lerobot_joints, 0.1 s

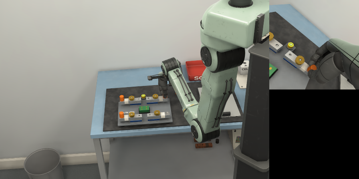R joints 24 7 110 -10 -82 15, 556 -231 85, -2 1 -100, 76 -65 -2, 12, tips 20 39 148, 31 69 150, 8 72 150, -13 52 68. Torso joints 683. Base. Camera -502 911 1222, 61 -54 -58, -70 -71 -8
{"j1.pos": 24.2, "j2.pos": 7.0, "j3.pos": 109.5, "j4.pos": -9.8, "j5.pos": -81.8, "j6.pos": 14.7, "grip.pos": 11, "thumb_x.pos": 19.6, "thumb_y.pos": 38.9, "thumb_z.pos": 148.0, "index_x.pos": 31.1, "index_y.pos": 68.6, "index_z.pos": 150.0, "middle_x.pos": 7.7, "middle_y.pos": 71.7, "middle_z.pos": 149.8, "ring_x.pos": -13.5, "ring_y.pos": 51.5, "ring_z.pos": 67.5, "t1.pos": 682.9, "forward.pos": 0.0, "left.pos": 0.0, "turn_left.pos": 0.0}

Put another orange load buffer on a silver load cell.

{"j1.pos": 24.2, "j2.pos": 6.9, "j3.pos": 109.5, "j4.pos": -9.8, "j5.pos": -81.8, "j6.pos": 14.7, "grip.pos": 12, "thumb_x.pos": 19.7, "thumb_y.pos": 38.4, "thumb_z.pos": 147.9, "index_x.pos": 31.2, "index_y.pos": 69.5, "index_z.pos": 150.0, "middle_x.pos": 8.0, "middle_y.pos": 72.5, "middle_z.pos": 149.6, "ring_x.pos": -13.4, "ring_y.pos": 50.7, "ring_z.pos": 68.0, "t1.pos": 682.9, "forward.pos": 0.0, "left.pos": 0.0, "turn_left.pos": 0.0}
